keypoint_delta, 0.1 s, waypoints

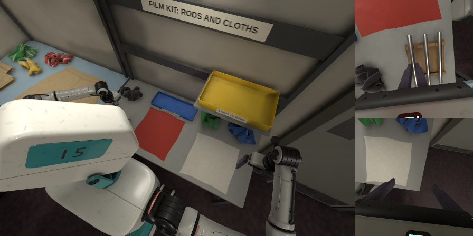R 338 760 144, 0 100 0, 90 0 -43, 128. L -405 914 555, 0 100 1, -51 0 -86, 14. Base. Camera 973, -1 87 49, 100 1 0

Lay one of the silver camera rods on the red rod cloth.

R500500500 L517477500508501509494501485 B500500500
